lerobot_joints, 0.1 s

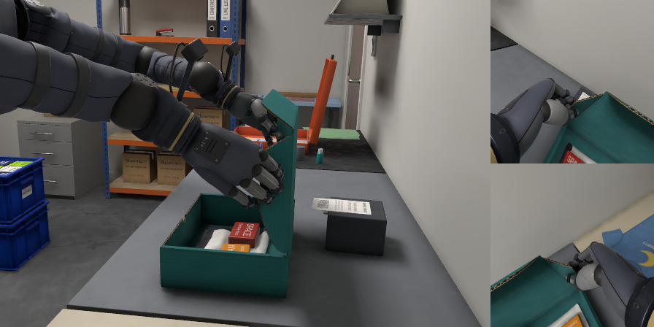R joints 85 49 -103 102 22 -44 154, 669 -159 200, 49 67 -56, 75 -65 -12, 0, tips 15 38 124, 22 51 125, 4 53 124, -13 53 122, -27 50 109. L joints 64 50 -76 103 23 -50 137, 665 167 201, 50 -66 -56, -74 -66 12, 0, tips 15 -40 124, 21 -53 125, 4 -54 125, -13 -55 122, -28 -50 110. Torso joints 721. Base. Camera 708 -820 386, -12 96 -24, 99 13 3
{"right_j1.pos": 84.8, "right_j2.pos": 48.5, "right_j3.pos": -102.7, "right_j4.pos": 102.3, "right_j5.pos": 22.3, "right_j6.pos": -44.4, "right_j7.pos": 153.5, "right_grip.pos": 0, "right_thumb_x.pos": 14.5, "right_thumb_y.pos": 38.0, "right_thumb_z.pos": 124.1, "right_index_x.pos": 21.7, "right_index_y.pos": 50.8, "right_index_z.pos": 125.2, "right_middle_x.pos": 4.2, "right_middle_y.pos": 52.6, "right_middle_z.pos": 124.4, "right_ring_x.pos": -12.7, "right_ring_y.pos": 52.5, "right_ring_z.pos": 121.7, "right_little_x.pos": -27.5, "right_little_y.pos": 50.0, "right_little_z.pos": 109.0, "left_j1.pos": 64.1, "left_j2.pos": 49.7, "left_j3.pos": -75.8, "left_j4.pos": 103.4, "left_j5.pos": 22.6, "left_j6.pos": -50.2, "left_j7.pos": 136.9, "left_grip.pos": 0, "left_thumb_x.pos": 14.8, "left_thumb_y.pos": -40.1, "left_thumb_z.pos": 124.2, "left_index_x.pos": 20.8, "left_index_y.pos": -52.7, "left_index_z.pos": 125.2, "left_middle_x.pos": 4.1, "left_middle_y.pos": -54.2, "left_middle_z.pos": 125.1, "left_ring_x.pos": -12.5, "left_ring_y.pos": -54.8, "left_ring_z.pos": 121.8, "left_little_x.pos": -28.0, "left_little_y.pos": -50.4, "left_little_z.pos": 109.6, "t1.pos": 720.8, "forward.pos": 0.0, "left.pos": 0.0, "turn_left.pos": 0.0}

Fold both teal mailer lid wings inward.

{"right_j1.pos": 80.7, "right_j2.pos": 45.9, "right_j3.pos": -97.3, "right_j4.pos": 104.1, "right_j5.pos": 21.3, "right_j6.pos": -55.2, "right_j7.pos": 157.5, "right_grip.pos": 0, "right_thumb_x.pos": 17.4, "right_thumb_y.pos": 53.0, "right_thumb_z.pos": 119.1, "right_index_x.pos": 20.7, "right_index_y.pos": 43.9, "right_index_z.pos": 122.4, "right_middle_x.pos": 4.4, "right_middle_y.pos": 50.1, "right_middle_z.pos": 122.8, "right_ring_x.pos": -11.7, "right_ring_y.pos": 46.8, "right_ring_z.pos": 119.5, "right_little_x.pos": -27.6, "right_little_y.pos": 50.6, "right_little_z.pos": 108.9, "left_j1.pos": 63.0, "left_j2.pos": 46.1, "left_j3.pos": -74.5, "left_j4.pos": 105.2, "left_j5.pos": 18.8, "left_j6.pos": -60.6, "left_j7.pos": 144.3, "left_grip.pos": 0, "left_thumb_x.pos": 17.1, "left_thumb_y.pos": -56.6, "left_thumb_z.pos": 117.8, "left_index_x.pos": 20.0, "left_index_y.pos": -44.0, "left_index_z.pos": 121.5, "left_middle_x.pos": 4.3, "left_middle_y.pos": -49.6, "left_middle_z.pos": 123.2, "left_ring_x.pos": -12.4, "left_ring_y.pos": -50.4, "left_ring_z.pos": 120.9, "left_little_x.pos": -27.9, "left_little_y.pos": -50.7, "left_little_z.pos": 109.6, "t1.pos": 718.5, "forward.pos": 0.0, "left.pos": 0.0, "turn_left.pos": 0.0}
